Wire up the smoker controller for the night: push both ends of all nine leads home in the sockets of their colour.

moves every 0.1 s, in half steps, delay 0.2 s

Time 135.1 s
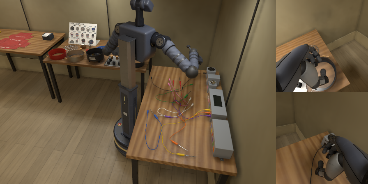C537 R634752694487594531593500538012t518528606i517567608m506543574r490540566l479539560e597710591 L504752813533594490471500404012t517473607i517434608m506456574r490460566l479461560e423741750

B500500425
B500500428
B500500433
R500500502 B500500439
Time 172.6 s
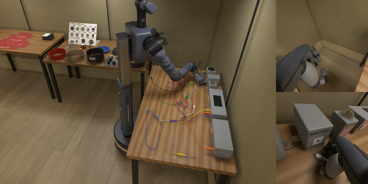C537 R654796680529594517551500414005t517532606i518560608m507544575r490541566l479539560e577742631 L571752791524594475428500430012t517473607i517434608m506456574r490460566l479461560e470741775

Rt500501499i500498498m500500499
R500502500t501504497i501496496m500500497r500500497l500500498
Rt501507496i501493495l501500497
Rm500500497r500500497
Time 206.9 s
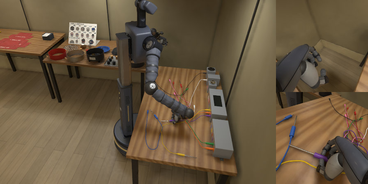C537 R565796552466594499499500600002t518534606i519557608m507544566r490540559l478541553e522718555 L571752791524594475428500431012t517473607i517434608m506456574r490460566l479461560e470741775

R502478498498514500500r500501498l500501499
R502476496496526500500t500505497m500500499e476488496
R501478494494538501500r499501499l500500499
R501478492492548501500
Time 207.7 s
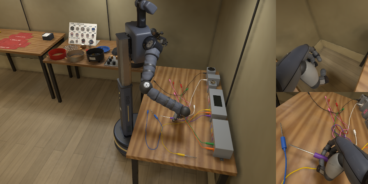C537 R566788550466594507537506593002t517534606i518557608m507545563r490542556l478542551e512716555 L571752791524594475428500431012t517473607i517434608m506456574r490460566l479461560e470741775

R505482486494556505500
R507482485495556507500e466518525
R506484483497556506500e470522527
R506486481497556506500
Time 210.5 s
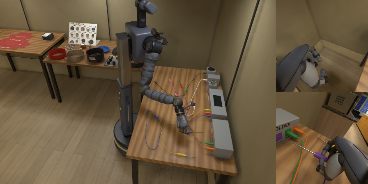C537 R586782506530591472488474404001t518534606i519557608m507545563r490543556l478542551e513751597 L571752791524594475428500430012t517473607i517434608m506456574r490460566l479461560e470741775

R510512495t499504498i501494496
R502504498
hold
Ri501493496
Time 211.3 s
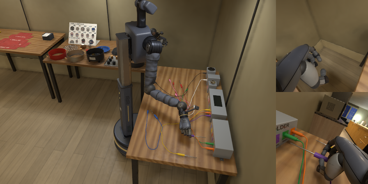C537 R589786504526587458480463409002t518534606i518557608m507545562r490543556l478542551e523754602 L571752791524594475428500430012t517473607i517434608m506456574r490460566l479461560e470741775

R539504492500498504500
R532502495
R518500496
R510500499
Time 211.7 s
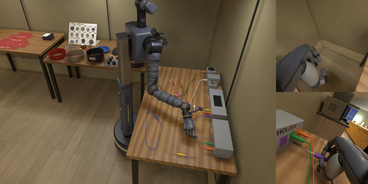C537 R596787502523588459482462409002t518534606i518557608m507545562r490543556l478542551e529754599 L571752791524594475428500431012t517473607i517434608m506456574r490460566l479461560e470741775

R508500499
R508500497
R508500497
R506500499e499496492
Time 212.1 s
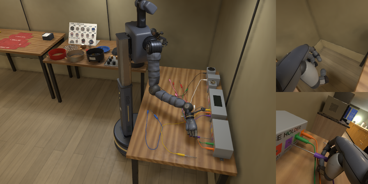C537 R599787502523588459482462409002t518534606i518557608m507545562r490543556l478542551e532753599 L571752791524594475428500431012t517473607i517434608m506456574r490460566l479461560e470741775

R506500499e499496492
R506498497e504498496
R506498497
R504500500
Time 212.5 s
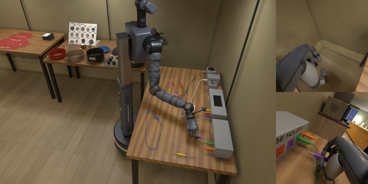C537 R601787502523588459482462409002t518534606i518557608m507545562r490543556l478542551e533753597 L571752791524594475428500431012t517473607i517434608m506456574r490460566l479461560e470741775

hold
hold
hold
R502500500t500508496i502490494m500500501
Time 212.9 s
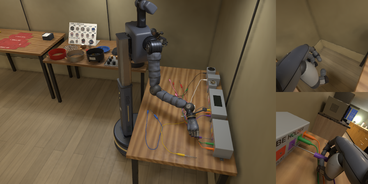C537 R602787501523588459482462409002t518534606i518557608m507545562r490543556l478542551e534753597 L571752791524594475428500431012t517473607i517434608m506456574r490460566l479461560e470741775

R504502502t500510495i502488493
R506502501t500511495i503487493
R508500499t500512494i501485491
R514498497t501515492i501483488
R522498496m500500499
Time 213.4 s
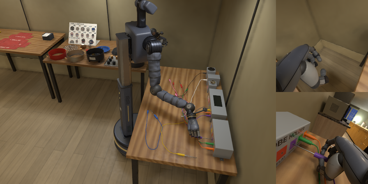C537 R603787501523588459482462409002t517534606i519557608m507545563r490543556l478542551e534753597 L571752791524594475428500431012t517473607i517434608m506456574r490460566l479461560e470741775

R531500493t501512494i502486491
R537500493t502515492i503483489
R541500492t502518490i503481486
R546498494500498500500t503520488i504479484
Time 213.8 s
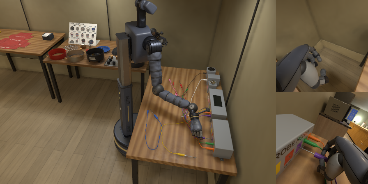C537 R608787500523588459482462409002t517534606i519557608m507545562r490543556l478542551e539752596 L571752791524594475428500431012t517473607i517434608m506456574r490460566l479461560e470741775

R550498493t505522486i505477482
R557498491t507524485i506476480
R552500495
R542498500 L504500500
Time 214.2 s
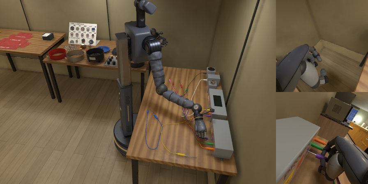C537 R615787499523588459482462409001t514535606i518557609m507545562r490543556l478542551e546750593 L570752791524594475428500431012t517473607i517434608m506456574r490460566l479461560e470741775

R530496501i506475479
R524496502
hold
R518498504
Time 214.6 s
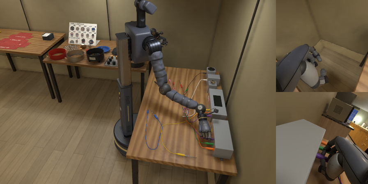C537 R621787498522588459482463409001t513535606i518557609m507545562r490543556l478542551e552747592 L570751791524594475428500431012t517473607i517434608m506456574r490460566l479461560e470741775

hold
hold
R514498503 L504502500
R512498503
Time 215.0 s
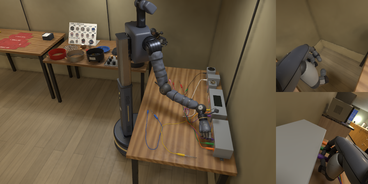C537 R621787498522588459482462409001t514535606i518557609m507545562r490543556l478542551e553747591 L570751791524594475428500431012t517473607i517434608m506456574r490460566l479461560e469741775

R508498503
R502498504
R500498504t508523485
R498500504
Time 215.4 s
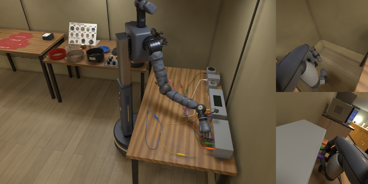C537 R621787498523588459482462409001t514535606i518557609m507545562r490543556l478542551e552747591 L570751791524594475428500430012t517473607i517434608m506456574r490460566l479461560e469741775

R499500506
R498500504 L502502502
hold
hold
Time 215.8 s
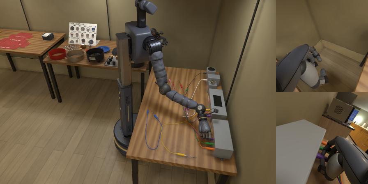C537 R621787498523588459483462409001t515535606i519557609m507545562r490543556l478542551e551748592 L571751791524594475428500430012t517473607i517434608m506456574r490460566l479461560e469741775

R500500504500500500500t505517490i504481486
Rt501505498i501494497
R502500504t500499500i500501500
R504500504t500498500i500502500
Rt500496501i500503499
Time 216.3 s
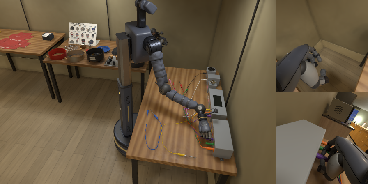C537 R621787498523588459482462409001t515535606i519558609m507545562r490543556l478542551e551748592 L571752791524594475428500430012t517473607i517434608m506456574r490460566l479461560e470741775

R498500502t500495501i499504499m500500501r500500501
R494494505t501495500i499508499m500499505r500499502l500499501
R491484509t502497500i499506499m500500507r500498506l501498505
R486468521498494500500i500502500m500500507r500499504l501499504
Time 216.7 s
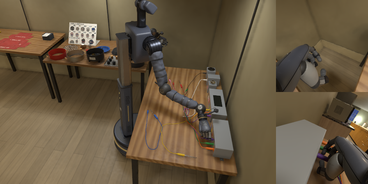C537 R621787498523588459483463409009t515530607i518563609m507545563r490543556l478542551e552748592 L571752791524594475428500430012t517473607i517434608m506456574r490460566l479461560e470741775

R483458538494484499500i500499500m500500506r500497504l501499506
R482452564490470497500m499499505r500498504e412526524
R482454588490458497500l501499503e386522525
R486464604491450495500e380512523 L498498500
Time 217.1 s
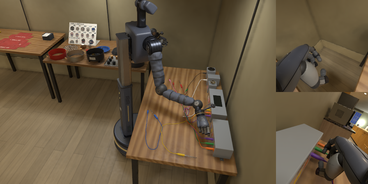C537 R618779505527587459490460409012t517528607i517566608m507544572r490540562l479540557e545751595 L571752791524594475428500430012t517473607i517434608m506456574r490460566l479461560e470741775

R490476611493448495500r500501501l500500501e383498513
R492488611498446496500r500501501e387482494
R494494609504446498500r500501501e393468474 L500500500
R494500605510446503500r500500501
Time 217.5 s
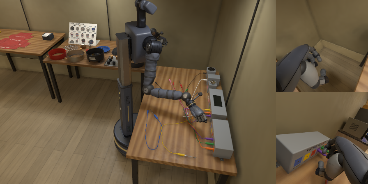C537 R616772528544583466522454414012t517528607i517566608m506543574r490540565l479539559e520753600 L571752791524594475428500431012t517473607i517434608m506456574r490460566l479461560e470741775

R495504599513446507500r500500501
R499510593515446511500
R500514588517448514500
R500520582518450518500e494412388
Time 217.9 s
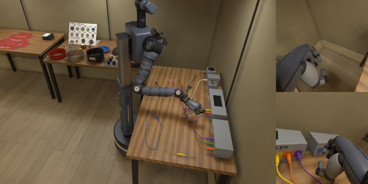C537 R615772552550586492556460427012t517528607i517566608m506543574r490540566l478539560e499745592 L571752791524594475428500431012t517473607i517434608m506456574r490460566l479461560e470741775

R501526576516450523500
R503532572514450525500
R504538566512452525500
R503538552510458525500
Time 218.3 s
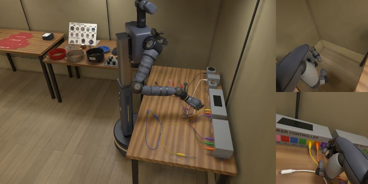C537 R615777571535592519584478451012t517528607i517566608m506543574r490540566l478539560e497727569 L571752791524594475428500431012t517473607i517434608m506456574r490460566l479461560e470741775

R504536540508466521500
R504534526505476516500
R501528514503484510500
R500516504501492506500
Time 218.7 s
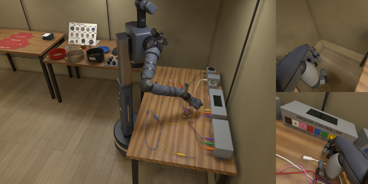C537 R614785583511594532597496477012t517528607i517566608m506543574r490540566l479539560e513709551 L571752791524594475428500430012t517473607i517434608m506456574r490460566l479461560e470741775

hold
hold
hold
hold
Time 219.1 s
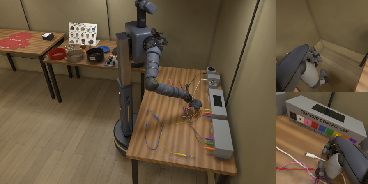C537 R614788584506594533598500482012t517528607i517566608m506543574r490540566l478539560e521705548 L571752791524594475428500430012t517473607i517434608m506456574r490460566l479461560e470741775

R505504516500494500500
R511512529502490500500
R513526533502488500500
R511536529500486500500
R508530517500490498500
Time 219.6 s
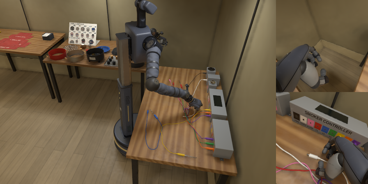C537 R615789588505594534599500486012t517528607i517566608m506543574r490540566l479539560e524705548 L571752791524594475428500430012t517473607i517434608m506456574r490460566l479461560e470741775

R503520506
R498510502
hold
Rt501500500
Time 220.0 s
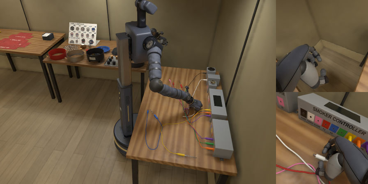C537 R617796592503594535600500493012t517528607i517566608m506543574r490540566l478539560e530708549 L571752791524594475428500431012t517473607i517434608m506456574r490460566l479461560e470741775

hold
Rt501504500i501495500
Rt501505500
R498502500500500500500i500494500
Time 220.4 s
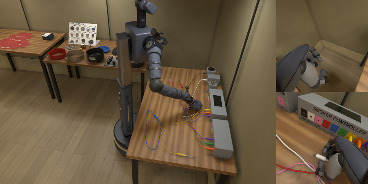C537 R617796592503594535600500493012t517528607i517566608m506543574r490540566l479539560e530708549 L571752791524594475428500431012t517473607i517434608m506456574r490460566l479461560e470741775

Ri500494500
Rt500503499i500494499
Rt500503499i501494499
Rt500504499i501494499
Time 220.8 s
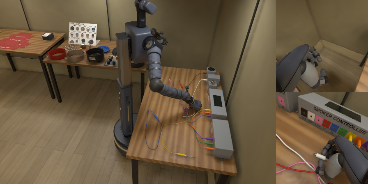C537 R617796592502594535600500493006t518531607i518560609m506543574r490540566l478539560e530708549 L571752791524594475428500431012t517473607i517434608m506456574r490460566l479461560e470741775

Rt500502500i500499500
Rt500504498i500497498r500500499
Rt500508496i501493496m500500497r500500497l501500497
Rt501510495i502491495
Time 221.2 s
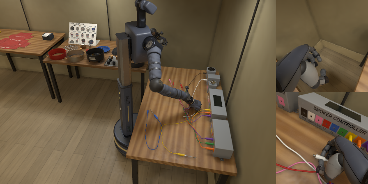C537 R617796592502594535600500493002t518532607i519555608m506543574r490540566l479539560e530708549 L571752791524594475428500431012t517473607i517434608m506456574r490460566l479461560e470741775

Ri502491495m500500497r500500497
Rm500500497r500500497l501500498
Ri501491495m501500497l501500498
Rm501500497r500500497l500500498
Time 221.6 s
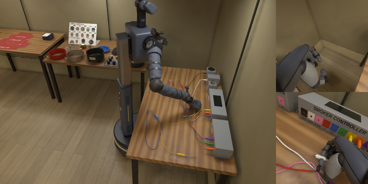C537 R617796592503594535600500493000t518534606i519555608m506543571r490540563l479539557e530708549 L571752791524594475428500430012t517473607i517434608m506456574r490460566l479461560e470741775

Rt501511495i502489494m500500497l500500498
R502498504500504500500t501515492i503486491m500500497r500501497l500500498
R503494510500508500500m500500497l500501498
R508490521500516500500i503485491m500501498
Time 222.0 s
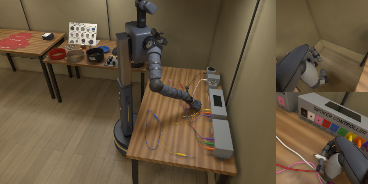C537 R617796592503594535600500493000t518534606i519555608m507543567r490540560l479539554e530708549 L571752791524594475428500430012t517473607i517434608m506456574r490460566l479461560e470741775

R515488533500524500500m500501498r500501499l500501499
R521490548500532500500
R524494560498540500500
R528498564498544500500t502516491i503485490m500501500r499501499l500501499e486610610
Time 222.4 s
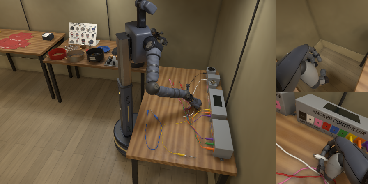C537 R619794596506594534598500481000t518534607i519554608m507544564r490541558l479541552e523719555 L571752791524594475428500430012t517473607i517434608m506456574r490460566l479461560e470741775

R528500566500544500500e503594614
R528502564500542500500e513578615
R526504560498538500500r500501499e518562611
R521508550498532500500e519544593
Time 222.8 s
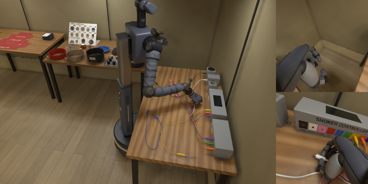C537 R625794609517594530587500451000t518534607i519554608m507545563r490542556l478542551e520743578 L571752791524594475428500430012t517473607i517434608m506456574r490460566l479461560e470741775

R516510541500526500500
R510510525500516500500
R503510516500510500500
R501508508
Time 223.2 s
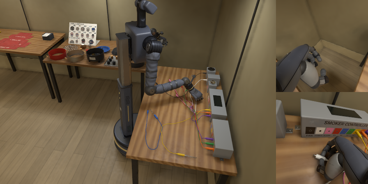C537 R630795620524594525572500430001t517534607i519554609m507545563r490543556l478542551e524753599 L571752791524594475428500430012t517473607i517434608m506456574r490460566l479461560e470741775

hold
R500502502
hold
Rt502512494i503488493
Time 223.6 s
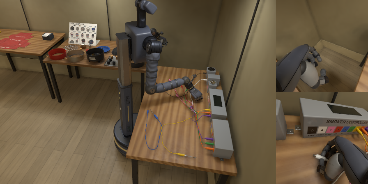C537 R631796621525594524568500427001t517534607i519554609m507545563r490543556l478542551e524755603 L571752791524594475428500431012t517473607i517434608m506456574r490460566l479461560e470741775

Rt501504498i501496498
R502502500t500499500i500501500
Rt500498500i500502500
R502504500t501496500i500502499
Rt501495501i500503499
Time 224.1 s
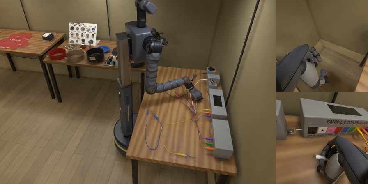C537 R631796622525594524568500427002t517534607i519556609m507545563r490543556l478542551e525755603 L571752791524594475428500430012t517473607i517434608m506456574r490460566l479461560e469741775

R498500500t500491500i499511499m500499505r500500503l501498502
R494492499t500492500m500500506r500499504l501497503
R490484497t500496499i499505499m500500506r500498507l500499504
R486466497t500503500m500500505r500500504l500499503
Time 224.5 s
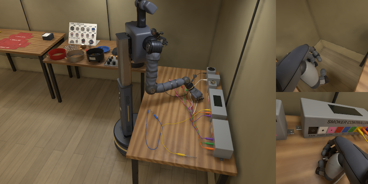C537 R631796622525594524569500427011t517527607i518561608m507545564r490542557l478541552e525755603 L571752791524594475428500430012t517473607i517434608m506456574r490460566l479461560e469741775

R480446502500498500500i500499500m500499505r500500504
R471426515500494500500t500504500r500500502l500500502
R463416532498494500500r500500502l501500502e491498493
R453428555498492500500r500500502
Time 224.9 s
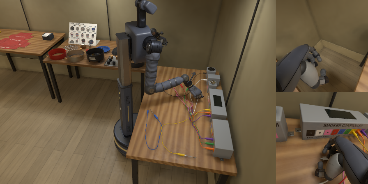C537 R628788622525594524569500428015t517526607i517567607m507544572r490541563l478539556e523754602 L571752791524594475428500430012t517473607i517434608m506456574r490460566l479461560e469741775

R446452571500492500500l500500502e489502507
R441492580502492500500r500499501l500500502e482498502
R443530578500492500500e476496498
R453554561500494502500e479494492
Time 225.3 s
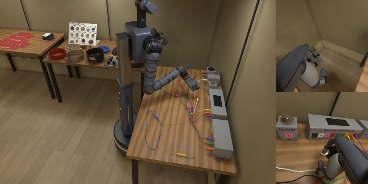C537 R618773633524594524573499432012t517528606i517566608m507544574r490541566l479539558e520754602 L571752791524594475428500430012t517473607i517434608m506456574r490460566l479461560e470741775

R470562541502496502500e485494489
R484556522500496500500e487494491
R493542511500496500500
R496522504
